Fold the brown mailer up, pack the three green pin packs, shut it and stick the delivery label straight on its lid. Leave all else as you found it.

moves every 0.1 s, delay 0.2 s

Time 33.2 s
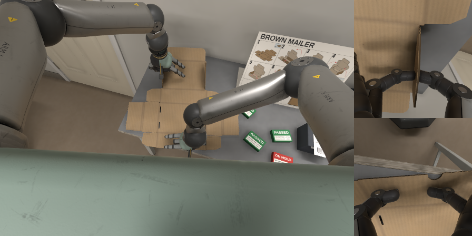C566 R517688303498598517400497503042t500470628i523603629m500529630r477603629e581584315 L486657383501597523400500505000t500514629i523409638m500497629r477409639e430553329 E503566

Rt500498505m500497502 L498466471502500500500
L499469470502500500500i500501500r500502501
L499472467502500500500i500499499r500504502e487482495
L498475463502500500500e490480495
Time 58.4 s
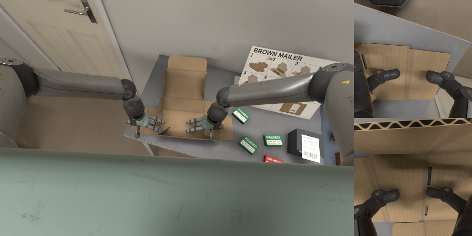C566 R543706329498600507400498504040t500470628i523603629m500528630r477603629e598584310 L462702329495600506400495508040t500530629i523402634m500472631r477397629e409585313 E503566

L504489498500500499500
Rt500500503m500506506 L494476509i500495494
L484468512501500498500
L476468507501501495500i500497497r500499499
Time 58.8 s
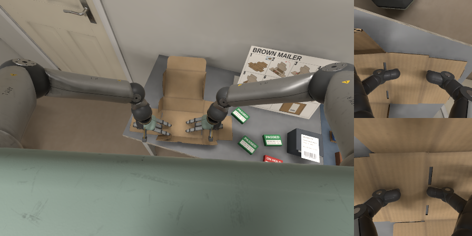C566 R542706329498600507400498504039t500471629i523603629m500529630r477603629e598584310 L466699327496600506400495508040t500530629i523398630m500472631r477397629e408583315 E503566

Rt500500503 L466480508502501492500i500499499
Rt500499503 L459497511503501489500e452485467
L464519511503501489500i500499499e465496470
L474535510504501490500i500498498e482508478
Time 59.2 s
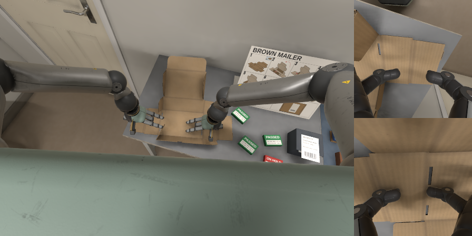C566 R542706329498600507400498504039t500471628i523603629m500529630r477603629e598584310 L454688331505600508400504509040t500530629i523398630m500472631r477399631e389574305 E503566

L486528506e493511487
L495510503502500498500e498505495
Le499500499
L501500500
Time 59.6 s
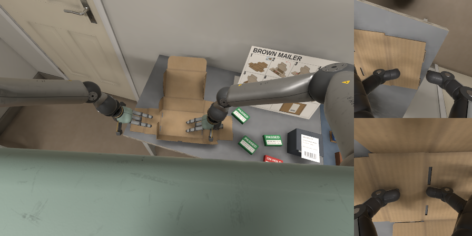C566 R543707329498600507400498504039t500471628i523603629m500528630r477603629e598584310 L445699335517598512402515510040t500530629i523399631m500472631r477399630e385577299 E503566

Rm500507506 L501502500
Rt500499503 L503511501500501500500
Rm500508506 L504520503
L505521502
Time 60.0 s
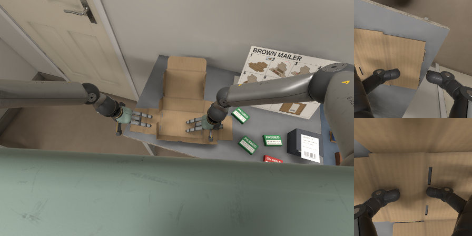C566 R542707329498600507400498504039t500471628i523603629m500528630r477603629e598584310 L444700335517598513402516510040t500530629i523399631m500472631r477399630e385578299 E503566

L507516500
L509509499
L512503498499500499500
L511498498498502492500
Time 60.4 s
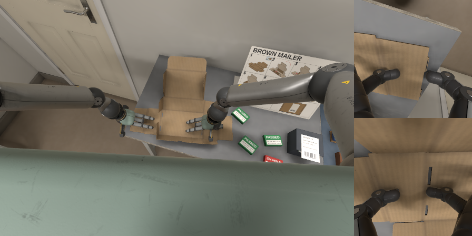C566 R542707329498600507400498504039t500471628i523603629m500528630r477603629e598584310 L446707335517598513402516511040t500529628i523399631m500472631r477399630e388582300 E503566

Rm500509506 L509493498498503485500
L506491498499503482500t500494501
L506488499499502483500t500492500
L507486499499502485500t500490499
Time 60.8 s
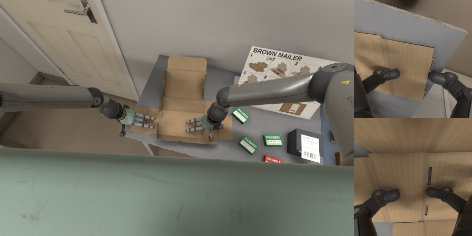C566 R543707329498600507400498504039t500470628i523603629m500528630r477603629e598584310 L448705335529595511405527513046t500536630i523399631m500472631r477399630e385581297 E503566

L509484499499502487500t500489498
Rm500510507 L513483499499502490500t500487497
Rt500500504 L516482499499502492500t500486496
L521481498499501494500t500485496
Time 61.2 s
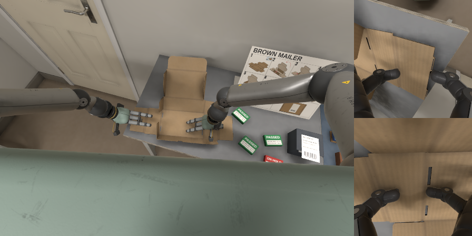C566 R543707329498600507400498504039t500470628i523603629m500527630r477603629e599584310 L448701335545589509411544514047t500537631i523399631m500472631r477399630e381579293 E503566

L525481497t500485496
Rm500511507 L518483497500501501500t500486498e500493504
L505489498500500507500e499490504
L487503502501498511500t500500502e501495504
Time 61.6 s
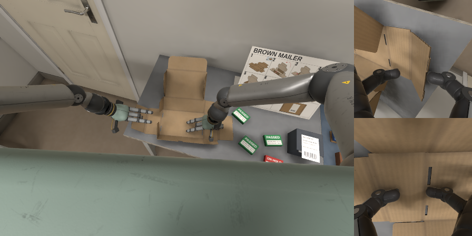C566 R543707329498600507400498504039t500471628i523603629m500528630r477603629e599584310 L454691335550586508414549515036t500526626i523399631m500472631r477399630e379575293 E503566

L476516503501498511500t500507503
L482514503501499507500t500509502
Rt500498503 L494505501
hold
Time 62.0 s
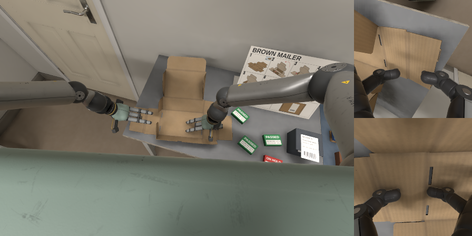C566 R542707329498600507400498504039t500472628i523603629m500529630r477603629e598584310 L446694335537593510407535514034t500524628i523399631m500472631r477399630e379575294 E503566

Rt500498503
L501500500
Rt500497504
R501504499500502500500 L497498490501499502500
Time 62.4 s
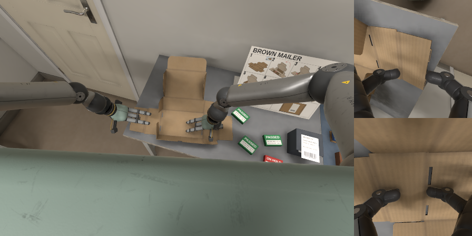C566 R542707329498600507400498504039t500471628i523603629m500528630r477603629e598584310 L446695335536593510407534514039t500529628i523399631m500472631r477399630e379575294 E503566

R501488500500504499500 L489495469504498506500
R503470500500501500500 L482493452506498509500
R507455498501494502500t500500499m500500499e523470500 L480491445506498509500
R511449497502488506500t500501497m500493495e532462495 L483492445506498509500
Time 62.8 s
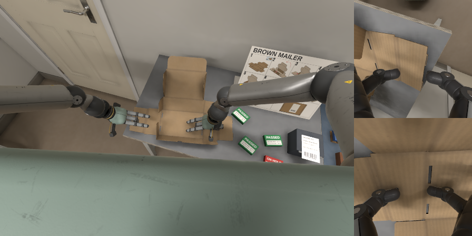C566 R542703328498600507400498507049t500469632i523603629m500536636r477603629e601580308 L442693325530594513405528513039t500529629i523399631m500472631r477399630e373572283 E503566

R514452497502482508500m500492494 L489497450506498509500
R514462499503477510500t500501498m500494496 L503508461506498509500e501510495
R511475502506473512500 L523522474505497508500e518530518
R507488505509472514500 L537531484505497508500e532545530
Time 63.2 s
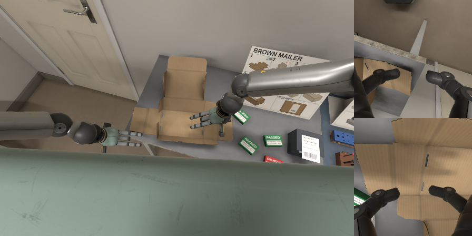C566 R547682328488599509402489485043t500470630i523603629m500530632r477603629e618565304 L436692304516596523402514513040t500529629i523399631m500472631r477399630e368572275 E503566

R505493506511471515500 L542532487504498507500
R505494505512470515500 L545523488503498505500
R504495504513469515500e518505477 L549510491502499503500
R503495504512470515500e512509482 L551500494
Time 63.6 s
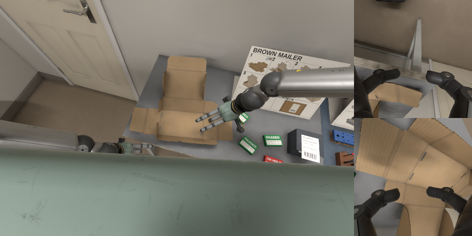C566 R549676330463592511422475443041t500470629i523603629m500529631r477603629e629562292 L451704297505596529401502510040t500529629i523399631m500472631r477399630e383592285 E503566

R504496505512471515500e505505492 L551498497
R504496506512471514500 L550495502
R503495507512470514500 L548490509
R501496505510475512500 L537489511
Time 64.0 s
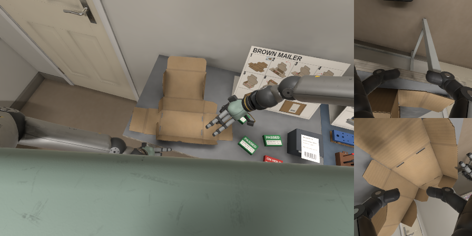C566 R550674333439579505461476411041t500470629i523603629m500529631r477603629e632564288 L473705296503595531400500510040t500529629i523399631m500472631r477399630e398606288 E503566

R500498502505488506500 L517494506
L503498501
R498499498500500500500
hold
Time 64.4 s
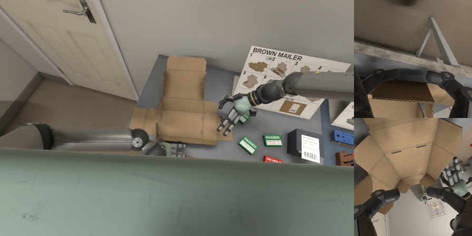C566 R551672334429570495490483402041t500470629i523603629m500529631r477603629e630564290 L486701299503595530400500510040t500529629i523399631m500472631r477399630e404614284 E503566

hold
hold
hold
L499500498
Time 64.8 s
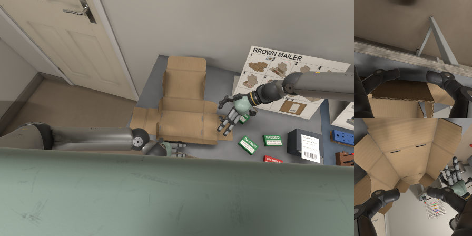C566 R551672334429570495491483402041t500470629i523603629m500529631r477603629e630564291 L486701299503595530400500510040t500529629i523399631m500472631r477399630e405614284 E503566

hold
hold
hold
hold
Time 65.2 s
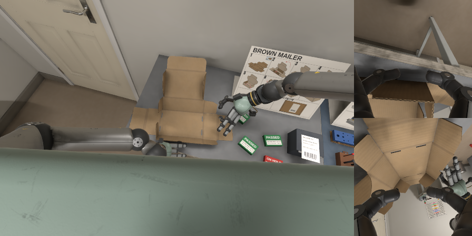C566 R551672334429570495490483402041t500470629i523603629m500529631r477603629e630564291 L486701299503595530400500510040t500529629i523399631m500472631r477399630e404614284 E503566

Rt500493504m500506504
Rt500471510m500530511
Rt500444505i500500499m500556507
Rt500438495i500501498m500559498
Rt500452488i500500499m500547487 L499499499
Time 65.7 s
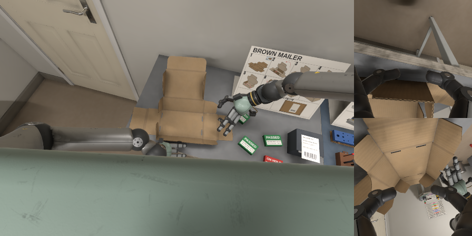C566 R551672334429570495490483402089t500448639i523603629m500555642r477603629e630564290 L486701299503595530400500510040t500529629i523399631m500472631r477399630e404614284 E503566

Rm500525487
L499500499
Rt500493495
R499500500
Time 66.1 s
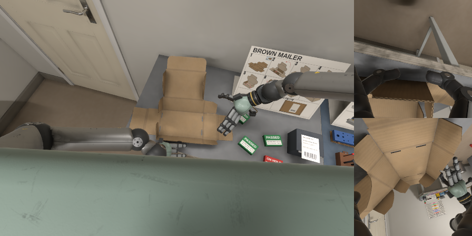C566 R551672334429570495490483402126t500402628i523602629m500601630r477603629e630564291 L486701299503595530400500510040t500529629i523399631m500472631r477399630e404614284 E503566

R490508513495500501500 L500499499
R479517527490499502500 L501499499
R475523525490499502500t500499499 L501500499500499500500
R479524515492500501500 L501500500
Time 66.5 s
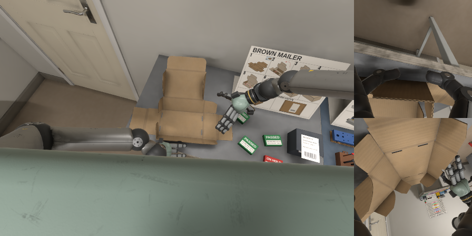C566 R546676341428568489491475404126t500398626i523602629m500601630r477603629e622569299 L486701299503595531401500510040t500529629i523399631m500472631r477399630e404614285 E503566

R484525504494500501500 L502499498
R486524498496501501500 L503498498
R489520492498501500500 L503498498
R492514489 L502499499
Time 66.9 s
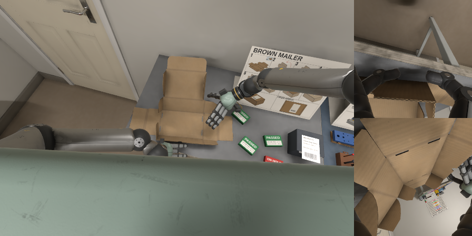C566 R539687343427565481492465407126t500398625i523602629m500601630r477603629e609580304 L488701298503595530400500509040t500529629i523399631m500472631r477399630e406615283 E503566

R495505488502500499500 L501497503
R496496488503500499500 L500494507
R498493488504500500500 L500492508
R498494487505500500500 L500492509
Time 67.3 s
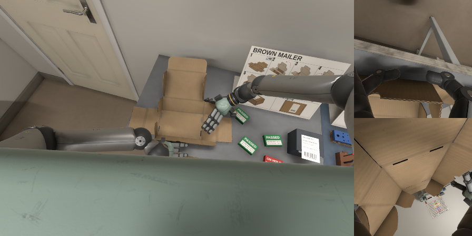C566 R536690339427566483492466406126t500398625i523602629m500601630r477603629e610581302 L489700300503595530400500509040t500529629i523399631m500472631r477399630e406616281 E503566

R498496487506500499500 L501494510
R497498487506500499500 L501495511
R497500487505500500500 L500496511r500498498
R497501487506500500500 L500496510
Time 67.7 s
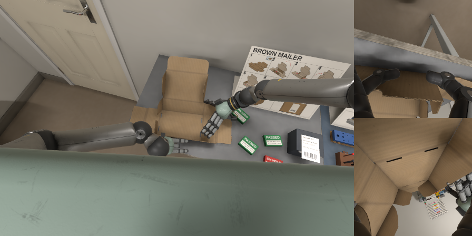C566 R535689334428568489491475404126t500397625i523602629m500601630r477603629e616579299 L489697305503595530400500509040t500529629i523399631m500472631r477399630e407618280 E503566

R498504491509500499500e505499496 L500497506r500498497
R499509496511500499500e503503495 Lr500497497
R499511499512500499500
R500511500513500499500 L498500498r500496496
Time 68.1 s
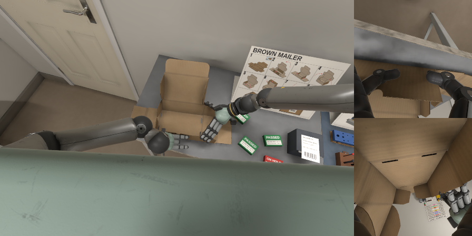C566 R535691331428570498491488401126t500397625i523602629m500601630r477603629e619580296 L489696308503595530400500509040t500530629i523399631m500472631r477400631e408618280 E503566

R500508500509500499500 L485505486r500497497
L470511473
R499500500501500500500 L456510477r500498498
L446505490e457457512
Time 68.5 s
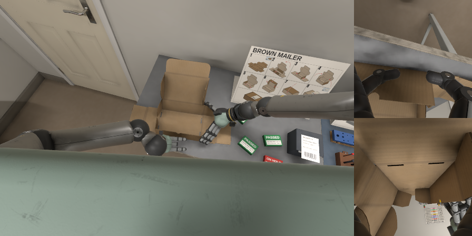C566 R534694332429570506491499400126t500397625i523602629m500601630r477603629e620582294 L484698304502595530400499509040t500530629i523399630m500472631r477399631e404617280 E503566

L443503498
L444503501r500497497
L447502503500500499500
R500500499t500500501 L452501508500501498500r500498498
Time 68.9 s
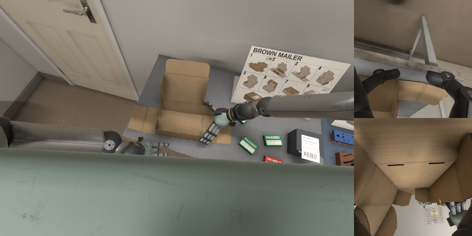C566 R535694332429571506491500400126t500397625i523602629m500601630r477603629e621582294 L459700300502595530400500509040t500530629i523399630m500472631r477399631e383596282 E503566

L469498526497502495500e483473497
L485495545493503492500e494478511
L495493557490503490500e503485520
L499494558490503489500e508491522
